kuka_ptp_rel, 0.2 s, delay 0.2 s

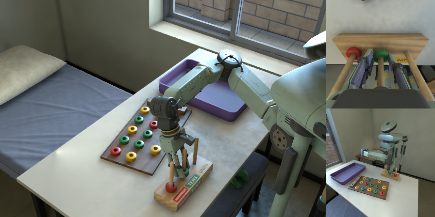R joints 4 103 -84 116 -55 90 -91, 390 323 76, -32 -14 -94, 40 -92 0, 39. Torso joints 578. Base. Camera -376 884 1065, 67 -42 -61, -51 -86 2

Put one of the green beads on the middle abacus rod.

PTP_REL {A1 -0.03, A2 -0.02, A3 -0.05, A4 0.01, A5 -0.04, A6 -0.04, A7 0.02}
GRIP(0.0)
